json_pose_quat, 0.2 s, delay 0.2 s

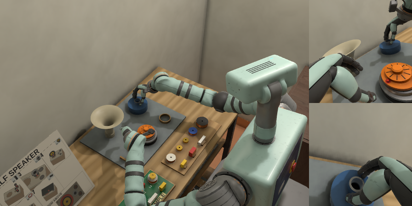R 709 -194 65, 17 38 -91, 91 -40 0, 48, tips 13 9 105, 18 70 105, 4 70 105. L 565 26 98, 8 -46 -89, -98 14 -16, 53, tips 12 -6 105, 18 -72 105, 4 -72 105. Base. Camera -82 744 1236, 42 -58 -70, -81 -58 -1
{"right": {"position": [0.709, -0.194, 0.065], "rotation": [0.117, -0.819, -0.533, -0.179], "gripper": 0.048, "thumb": [0.013, 0.009, 0.105], "index": [0.018, 0.070, 0.105], "middle": [0.004, 0.070, 0.105]}, "left": {"position": [0.565, 0.026, 0.098], "rotation": [0.121, 0.621, -0.746, 0.206], "gripper": 0.053, "thumb": [0.012, -0.006, 0.105], "index": [0.018, -0.072, 0.105], "middle": [0.004, -0.072, 0.105]}, "base": [0.000, 0.000, 0.000]}

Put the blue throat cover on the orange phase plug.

{"right": {"position": [0.709, -0.194, 0.061], "rotation": [0.117, -0.819, -0.532, -0.179], "middle": [0.003, 0.070, 0.105]}, "left": {"position": [0.633, 0.098, 0.078], "rotation": [0.248, 0.716, -0.482, 0.441], "index": [0.017, -0.072, 0.105]}}
